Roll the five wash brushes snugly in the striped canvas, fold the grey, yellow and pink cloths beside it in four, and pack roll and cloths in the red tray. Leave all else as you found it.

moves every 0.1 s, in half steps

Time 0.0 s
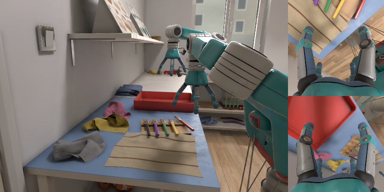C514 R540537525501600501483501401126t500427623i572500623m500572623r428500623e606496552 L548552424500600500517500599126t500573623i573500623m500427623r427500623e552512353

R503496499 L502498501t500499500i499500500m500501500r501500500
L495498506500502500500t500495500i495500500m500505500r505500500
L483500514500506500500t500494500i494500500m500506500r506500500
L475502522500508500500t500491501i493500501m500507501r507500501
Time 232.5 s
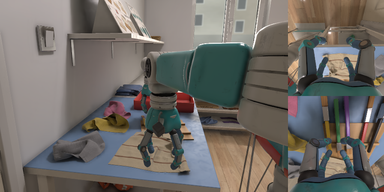C514 R510576476500600499574500433036t500476624i524500624m500525623r475500623e569521520 L513565359500600500418500442069t500542623i541500623m500459623r459500623e537508290

R494496480500502500500t500499500i501500500m500501500r499500500 L481500524t500497500i496500500m500504500r504500500
R487494461500506500500i502500500 L460504550t500492499i489500499m500511499r511500499
R484496453500508500500 L451508561t500498500i497500500m500503500r503500500
R485496454500508500500t500499500m500501500r499500500 L452510559t500491499i487500498m500513498r513500498
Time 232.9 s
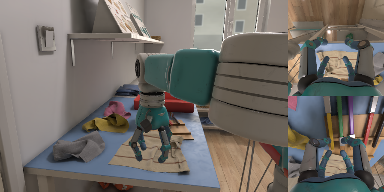C514 R507575470500600499572499430037t500475624i525500624m500525623r475500623e565521515 L506566367500600500418500442058t500537623i535500622m500465622r465500623e532510299

R486494452500508500500 L455510557t500500501i501500501m500499501r499500501
R484494451500508500500t500499500m500501500r499500500 L452512558t500498501i500500501m500500501r500500501
R484496453500506500500e477494463 L452516558i503500501r497500501
R484496453500506500500t500499500i501500500m500501500r499500500 L452518558i500500501m500500501r501500500
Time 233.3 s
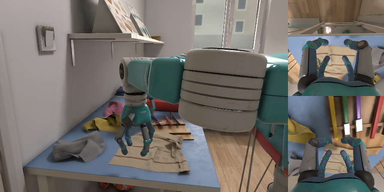C514 R504575460500600500568499427039t500474624i526500624m500526623r474500623e559521507 L496569379500600500418500443055t500535624i534500623m500466623r466500623e526513314

R486494452500508500500m500501500r499500500 L456522555501498503500t500495499i493500499m500507499r507500499
R486494452500508500500t500499500i502500500m500501500r499500500 L455528552t500496500i497500500m500504500r503500500
R484494453499508502500m500501500r499500500 L457534549t500492498i490500497m500510497r510500497
R484496453499508502500t500499500m500501500r499500500 L460542546t500497500i498500500m500502500r501500500
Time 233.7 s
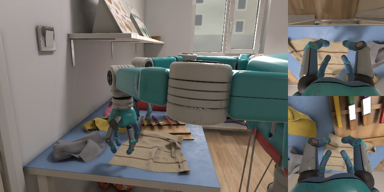C514 R500574449500600500564500423041t500473624i527500624m500527623r473500623e555521498 L486576391500600500419500442046t500530623i529500623m500471623r471500623e524518329

R484496451502508501500m500501500r499500500 L465550539t500495498i492500498m500508498r508500498
R485494454502506501500t500499500m500501500r499500500 L472554529t500501500i502500501m500498501r498500501
R486494452500506500500 L485540515t500501501r498500501
R486494457500506500500 L496520505
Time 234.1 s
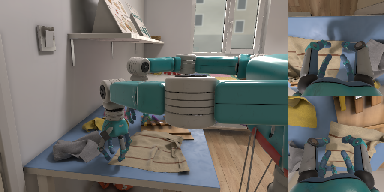C514 R497574439500600500559500420043t500472624i528500624m500528623r472500623e551521488 L480586397500600500419500442041t500528622i527500622m500474622r473500622e525525341

R492496473500504500500 L501508498
L503508499
R502498501 L502508501
L502508501
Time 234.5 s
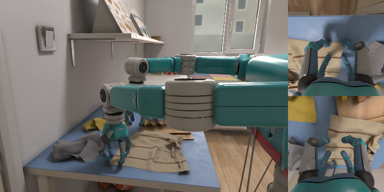C514 R496574436500600500558500419043t500472624i528500624m500528623r472500623e550521484 L479589397500600500419500442043t500529623i528500623m500472623r472500623e525526341

hold
Lt500499499
Lt500493498i492500498m500508498r508500498
Lt500488495i484500494m500516494r516500494
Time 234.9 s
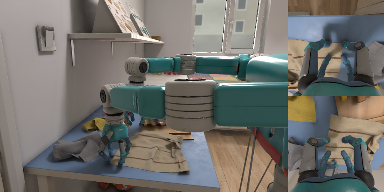C514 R496574436500600500558500419043t500472624i528500624m500528623r472500623e550521484 L479589397500600500419500442037t500525622i525500622m500475622r475500622e525527341

Lt500483493i477500490m500523490r523500489
Lt500489496i484500494m500516494r517500493
Lt500497500i496500499m500505499r505500499
Lt500502502i503500503m500498503r498500503
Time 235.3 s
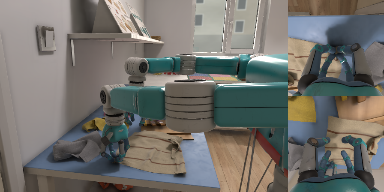C514 R496574436500600500558500419043t500472624i528500624m500528623r472500623e550521484 L480590397500600500419500442010t500513618i510500617m500490617r490500616e525527341

Lt500506503i507500504m500493504r492500504
Lt500509504i512500505m500488505r488500505
Lt500510504i512500505m500487505r487500505
Lt500508503
